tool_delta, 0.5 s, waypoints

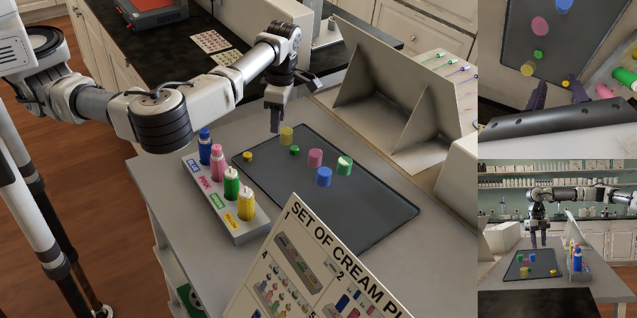R 77 659 859, -2 100 0, -29 -1 -96, 43. Base. Camera 1654, -2 67 74, 100 3 0

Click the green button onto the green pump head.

R541454567501501508500 B500500500
